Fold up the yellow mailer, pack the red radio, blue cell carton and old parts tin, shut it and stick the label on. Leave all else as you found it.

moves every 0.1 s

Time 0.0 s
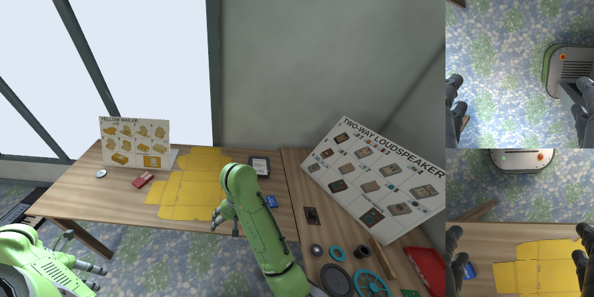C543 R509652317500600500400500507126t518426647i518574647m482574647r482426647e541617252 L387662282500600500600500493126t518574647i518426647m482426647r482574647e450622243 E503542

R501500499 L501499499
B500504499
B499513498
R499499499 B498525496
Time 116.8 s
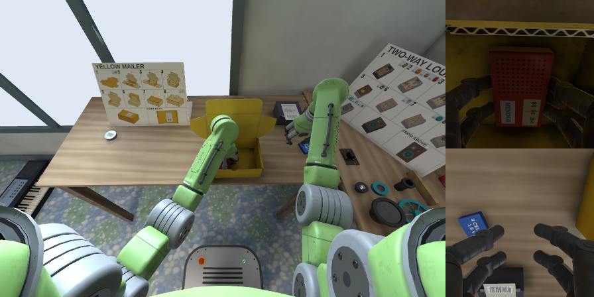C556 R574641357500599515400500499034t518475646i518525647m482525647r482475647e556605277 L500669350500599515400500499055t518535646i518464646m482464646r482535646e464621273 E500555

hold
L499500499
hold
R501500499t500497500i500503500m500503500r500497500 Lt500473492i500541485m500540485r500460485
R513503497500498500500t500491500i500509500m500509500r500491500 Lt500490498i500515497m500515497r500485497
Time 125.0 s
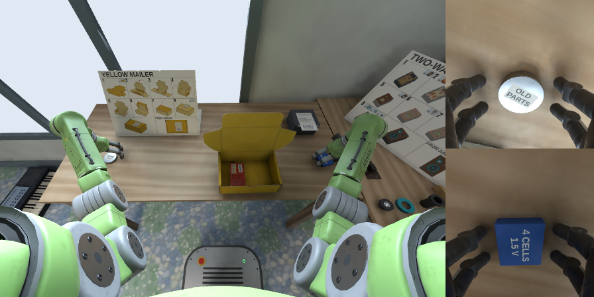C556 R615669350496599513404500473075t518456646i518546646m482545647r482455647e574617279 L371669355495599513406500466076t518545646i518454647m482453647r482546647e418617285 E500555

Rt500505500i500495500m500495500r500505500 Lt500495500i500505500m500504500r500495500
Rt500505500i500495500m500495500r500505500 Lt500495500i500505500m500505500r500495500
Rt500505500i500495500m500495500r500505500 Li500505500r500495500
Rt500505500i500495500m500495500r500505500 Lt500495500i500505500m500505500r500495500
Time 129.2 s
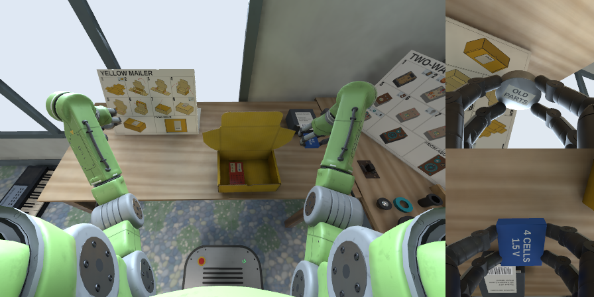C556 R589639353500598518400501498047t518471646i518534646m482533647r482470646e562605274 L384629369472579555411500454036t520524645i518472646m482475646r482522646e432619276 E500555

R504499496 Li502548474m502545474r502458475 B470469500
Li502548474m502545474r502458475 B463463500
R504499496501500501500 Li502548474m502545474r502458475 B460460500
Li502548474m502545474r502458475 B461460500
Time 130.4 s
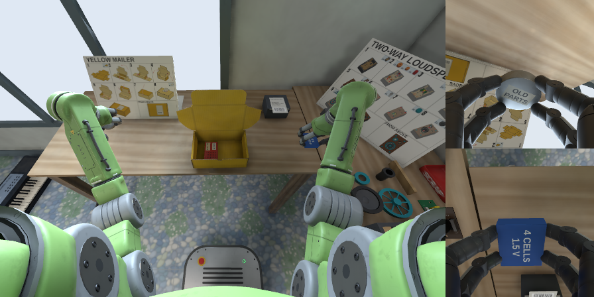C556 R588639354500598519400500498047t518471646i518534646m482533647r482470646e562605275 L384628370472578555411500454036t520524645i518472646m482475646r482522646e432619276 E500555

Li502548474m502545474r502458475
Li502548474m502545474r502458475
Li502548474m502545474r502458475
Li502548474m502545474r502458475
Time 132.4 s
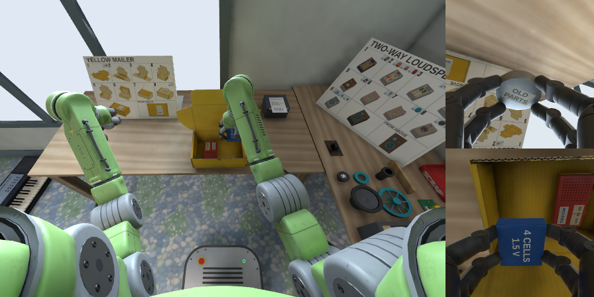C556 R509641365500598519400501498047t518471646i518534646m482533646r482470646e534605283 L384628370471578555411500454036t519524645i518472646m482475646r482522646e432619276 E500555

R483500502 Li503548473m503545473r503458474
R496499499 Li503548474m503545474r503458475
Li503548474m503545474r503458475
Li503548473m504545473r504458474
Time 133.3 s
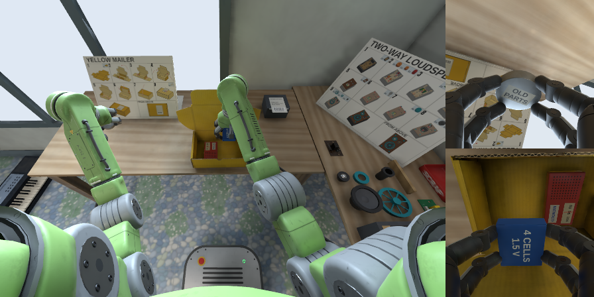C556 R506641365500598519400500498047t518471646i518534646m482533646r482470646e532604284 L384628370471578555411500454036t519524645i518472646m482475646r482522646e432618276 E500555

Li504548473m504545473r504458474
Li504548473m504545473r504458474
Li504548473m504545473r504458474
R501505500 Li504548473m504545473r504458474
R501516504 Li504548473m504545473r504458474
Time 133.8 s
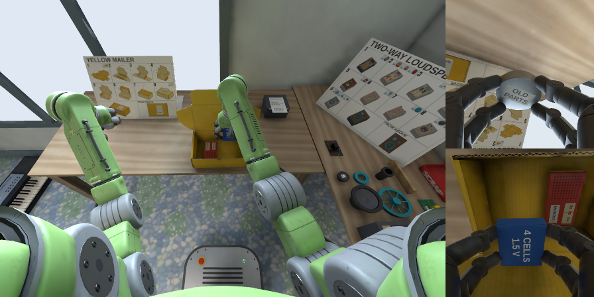C556 R507642366500598519400500498047t518471646i518534646m482533646r482470646e532605284 L384628370471578555411500454036t519524645i518472646m482475646r482522646e432619276 E500555

R501529508 Li504548473m504545473r504458474
R501540510 Li504548473m504545473r504458474
R501542508 Li504548473m504545473r504458474
R501538504 Li504548473m504545473r504458474
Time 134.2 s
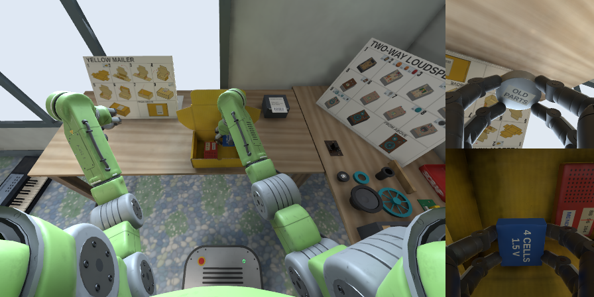C556 R507656369500598518400500498047t518471646i518534646m482533646r482470646e532611286 L384628370471578555411500454036t519524645i518472646m482475646r482522646e432618276 E500555

R501529501501500500500 Li504548473m504545473r504458474
R501519500 Li504548473m504545473r504458474
R501509499 Li504548473m504545473r504458474
R501503499 Li504548473m504545473r504458474
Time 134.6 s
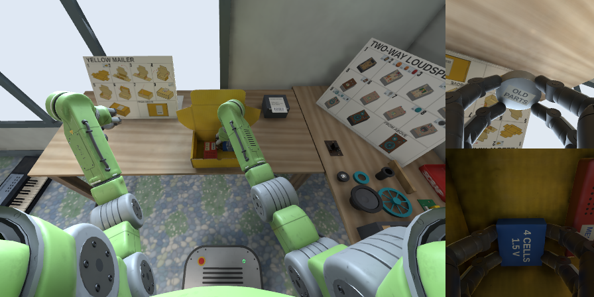C556 R507668370500598519400500498047t518471646i518534646m482533646r482470646e532614286 L384628370471578555411500454036t519524645i518472646m482475646r482522646e432619276 E500555

Li504548473m504545473r504458474
Li504548473m504545473r505458474
Li504548473m505545473r505458474
Rt500518494i500472492m500471491r500527491 Li505548473m505545473r505458474
Rt500501500i500499500m500499500r500501500 Li505548473m505545473r505458474
Rt500499500i500501500m500501500r500499500 Li505548473m505545473r505458474
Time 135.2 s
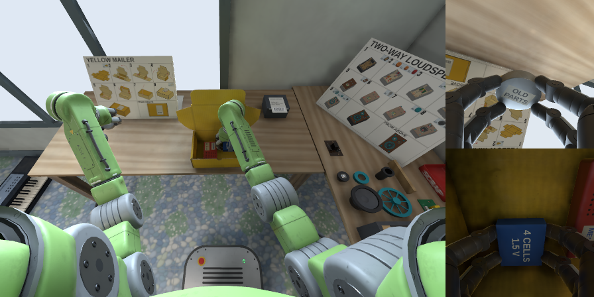C556 R507668370499598519400500498048t518470646i518534646m482533647r482470646e532615286 L384628370471578555411500454036t519524645i518472646m482475646r482522646e432619276 E500555

Rt500499500i500502500m500501500r500499500 Li505548473m505545473r505458474
Rt500499500i500502500m500501500r500499500 Li505548473m505545473r505458474
Rt500498500i500503501m500502500r500499500 Li505548473m505545473r505458474
Rt500493500i500508501m500506500r500493500 Lt497468484i505548473m505545473r505458474
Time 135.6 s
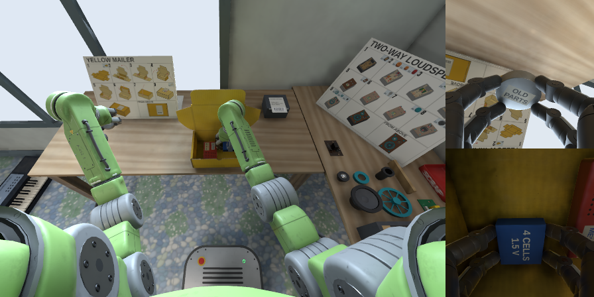C556 R507668370500598519400500498053t518467646i518535646m482536647r482467647e532615286 L384628370471578555411500454036t519524645i518472646m482475646r482522646e432618276 E500555

Rt500491500i500509501r500492500 Li505548473m505545473r505458474
Rt501492500i500510501m500503500r500494500 Li505548473m505545473r505458474
Rt501494500i500510501r500498500 Li505548473m505545473r505458474
R502498499i500510501m500499500 Lt498468485i505548473m505545474r505458475
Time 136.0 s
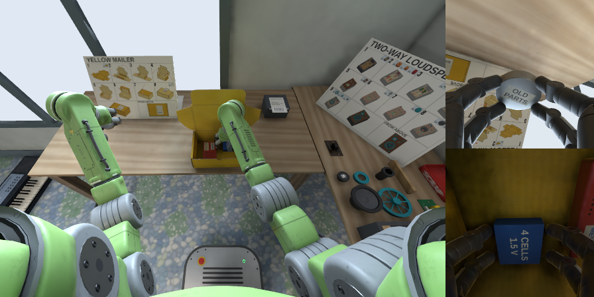C556 R507668370500598519400500498063t519460647i518539646m482540647r482460647e532615286 L384628370471578555411500454036t519524645i518472646m482475646r482522646e432619276 E500555

R502495499t500496500i500510500 Li505548473m505545473r505458474
R501484499 Li505548473m505545473r505458474
R501469498t500499500i500501500 Li505548473m505545473r505458474
R501458495t500501500i500495500 Li505548473m505545473r505458474
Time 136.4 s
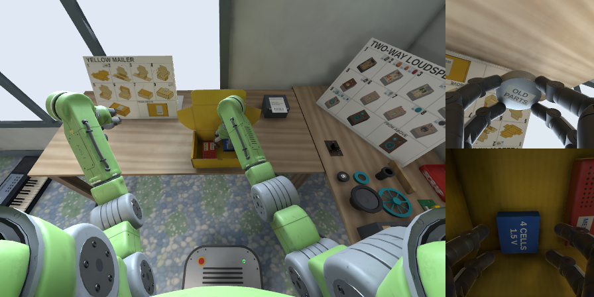C556 R507661370500598519400500498075t519457647i518548647m482540647r482460647e532612286 L384628370471578555411500454036t519524645i518472646m482475646r482522646e432618276 E500555

R502452491t500503500i500492500 Li505548473m505545473r505458474
R509456489 Li505548473m505545473r505458474
R521465491499500500500i500495500 Li505548473m505545473r505458474
R536478495498500500500t500501500 L509499498499501500500i505548473m505545473r505458474
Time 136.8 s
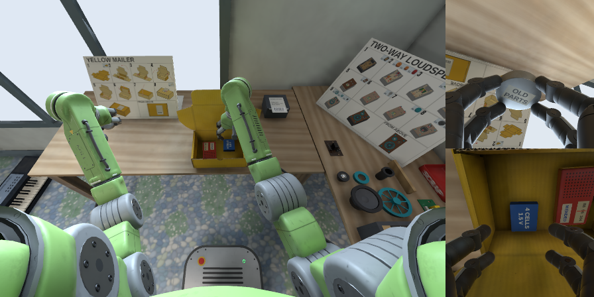C556 R511643366500598520400500498065t519460647i518541647m482540647r482460647e534605284 L384628370471578555411500454036t519524645i518472646m482475646r482522646e432618276 E500555

R550489500498500500500 L522501497497502500500i505548473m505545473r505458474
R558496503498500500500 L538503496495503500500i505548473m505545473r505458474
R560498504498500500500e521502506 L551504494494504499500i505548473m505545473r505458474e517503497
R560498504 L559504493493506499500i505548473m505545473r505458474
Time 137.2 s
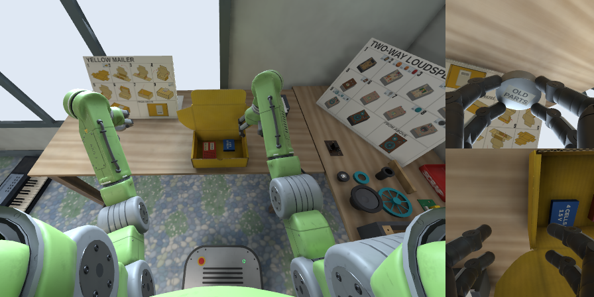C556 R534639367499599517400499498064t519460647i518540647m482540647r482460647e543604284 L399629368474582551409498458036t519524645i518472646m482475646r482522646e437619274 E500555

R559498504499500499500 L561505493492506498500i505548473m505545473r505458474
R552498503499500499500 L562505492491506498500i505548473m505545473r505458474
R540499502499501499500 L562506492491506498500i505548473m505545473r505458474
R525499501 L562506493491507498500i505548473m505545473r505458474
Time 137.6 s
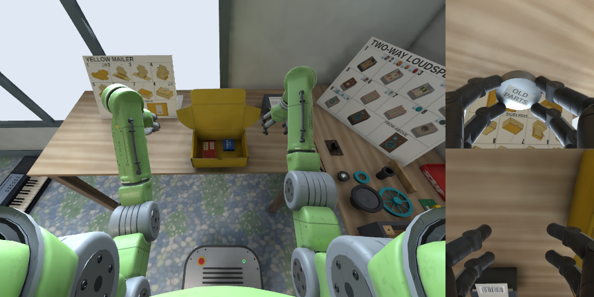C556 R555639369499599515400499498064t519460647i518540647m482540647r482460647e551603287 L422631365479587544406495466036t519524645i518472646m482475646r482522646e445617272 E500555

R511499500500500499500 L561506493491507497500i505548473m505545473r505458474
L561506492492507497500i505548473m505545473r505458474
L562506492492507497500i505548473m505545473r505458474
L562506493492506496500i505548473m505545473r505458474
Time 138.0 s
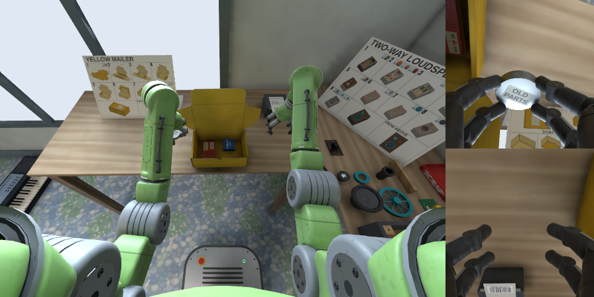C556 R559638369500599515400500498064t519460647i518540647m482540647r482460647e552603287 L453634361486593534403493478036t519524645i518472646m482475646r482522646e453613273 E500555

L562506493492507496500i505548473m505545473r505458474e517489509
L562506493492507496500i505548473m505545473r505458474e518490511
L562506493492507496500i505548473m505545473r506458474e520491513
Re500501501 L561505493493507496500i505548473m505545473r506458474e521489512
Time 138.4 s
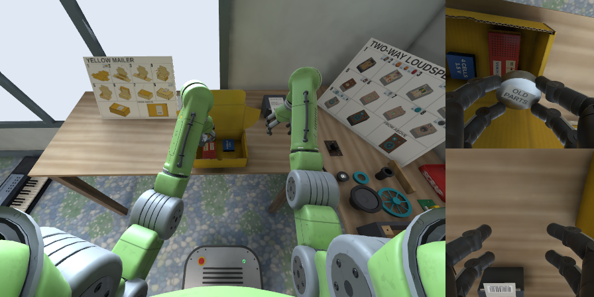C556 R559640369500599515400500498064t519460647i518540647m482540647r482460647e552603287 L480639358493597523401496488036t519524645i518472646m482475646r482522646e461610277 E500555

L560505492494507496500i505548473m506545473r506458474e522489513
L553505493494506496500i505548473m506545473r506458474
L541504494495505497500i505548473m506545473r506458474
L527502496497503498500i506548473m506545473r506458474
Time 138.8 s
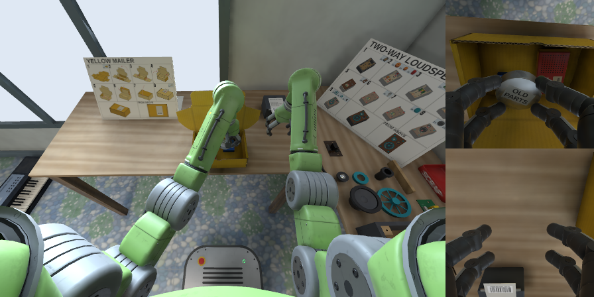C556 R559640369500599515400500498064t519460647i518540647m482540647r482460647e551604287 L503642354498599515400499497036t519524645i518472646m482475646r482522646e469606281 E500555

L511500498i506548473m506545473r506458474
Li506548473m506545473r506458474
Li506548473m506545473r506458474
L499499499500501499500i506548473m506545473r506458474
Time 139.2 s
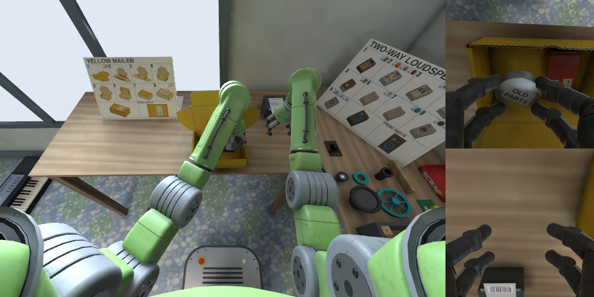C556 R559640369500599515400500498064t519460647i518540647m482540647r482460647e552604287 L506642354499599514400499498036t519524645i518472646m482475646r482522646e471605282 E500555

Li506548473m506545473r506458474
Li506548473m506545473r506458474
Li506548473m506545473r506458474
R499499499 Li506548473m506545473r506458474
R498498499 L498500498i506548473m506545473r506458474
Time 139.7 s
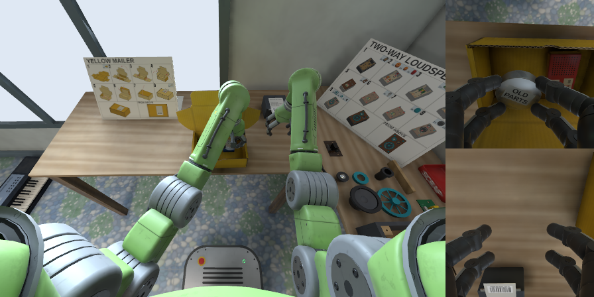C556 R559640369500599515400500498064t519460647i518540647m482540647r482460647e552604287 L506642354500599513400500499036t519524645i518472646m482475646r482522646e470605282 E500555

Li506548473m506545473r506458474
R498499499 Li506548473m506545473r506458474
Li506548473m506545473r506458474
Li506548473m506545473r506458474
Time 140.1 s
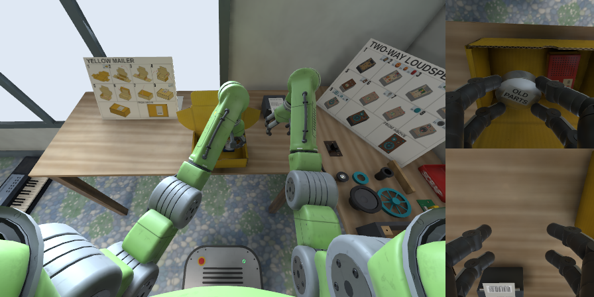C556 R559640369500599515400500498064t519460647i518540647m482540647r482460647e551604287 L506642354500599513400500499036t519524645i518472646m482475646r482522646e470605282 E500555

L499501499i506548473m506545473r506458474
L499511499i506548473m506545473r506458474
L499523499i506548473m506545473r506458474
L499535499i506548473m506545473r506458474
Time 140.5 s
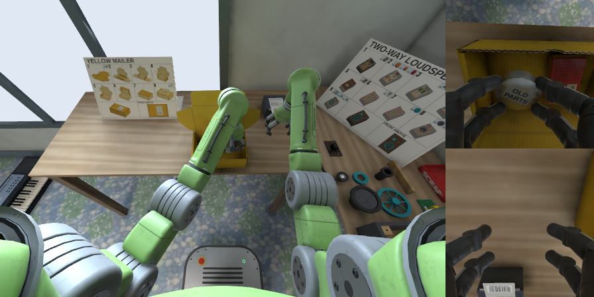C556 R559640369500599515400500498064t519460647i518540647m482540647r482460647e551604287 L506649354500599513400500499036t519524645i518472646m482475646r482522646e470608281 E500555

L499543499i506548473m506545473r506458474
L500541499i506548473m506545473r506458474
L499534499i506548473m506545473r506458474
L499523499i506548473m506545473r506458474
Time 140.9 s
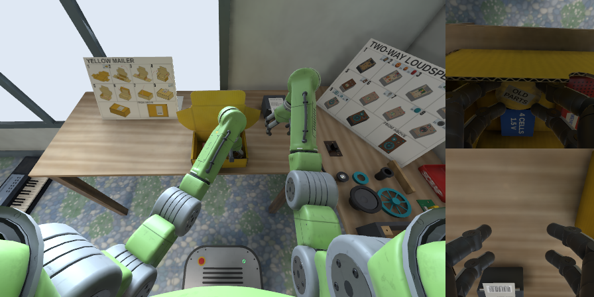C556 R559640369500599515400500498064t519460647i518540647m482540647r482460647e551604287 L506665354500599513400500499036t519524645i518472646m482475646r482522646e469616279 E500555

L499514499i506548473m506545473r506458474
L500507498i506548473m506545473r506458474
Li506548473m506545473r506458474
Li506548473m506545473r506458474
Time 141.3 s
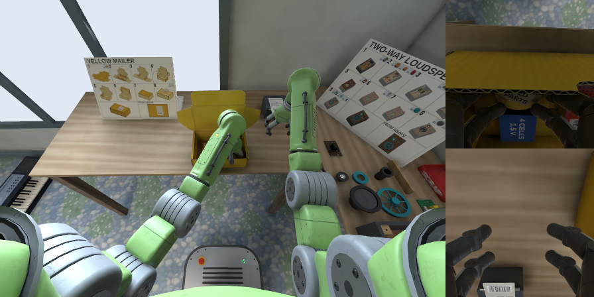C556 R559640369500599515400500498064t519460647i518540647m482540647r482460647e552604288 L506668355500599515400500499036t519524645i518472646m482475646r482522646e469618279 E500555

Li506548473m506545473r506458474
R499497500500501501500t500503500i500497500m500497500r500503500 Lt499475490i505539482m505536482r505466483
R496487501499507505500t500508500i500492500m500492500r500508500 Lt499491498i502514497m502513496r502488496
R492476502497515510500t500512500i500488500m500488500r500512500 L499504498t500501500i500500501m500499500r500501500
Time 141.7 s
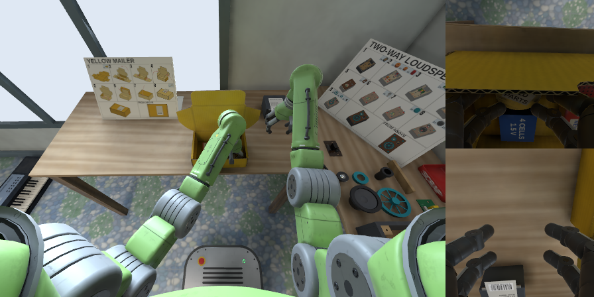C556 R557636370496599514400495506055t519465647i518535647m482536647r482464647e552602288 L506668354500599515400500499038t519525646i518471646m482475646r482522646e469618279 E500555

R488463505495523515500t500508500i500492500m500492500r500508500 L499501499t500501500i500499500m500498500
R485454506493529519500t500510498i500486497m500486497r500514497 L499495499t500501499i500499499m500497500r500502500
R484450506490531520500t500502500i500498500m500498500r500502500e510459518 L499480499t500501499i500499499m500497500r500503500e501498502
R484449505488531521500t500505499i500493499m500492499r500507499 L499465499t499506500i500495500m500493500r500509500
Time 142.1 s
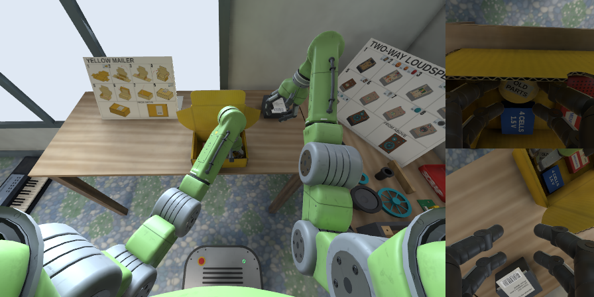C556 R550616372473596509418472549035t519474646i518525646m482525646r482475646e555584293 L506662354500599514400500499041t519527645i518470646m482472646r482525646e469617279 E500555

R484448505486531521500t500516495i500479493m500478493r500521493e512463519 L499455499t499512501i500489501m500488501r500514501e502489505
R483449505483530521500t500504499i500494499m500494499r500506499 L498449499501500500500t500512501m500488500r500514500
R480456507481529521500t500496502i500506502m500506502r500495502 L495447502504499500500t500508501i500494500r500510501
R476466509479528520500m500514504 L491447504507499500500m500496500
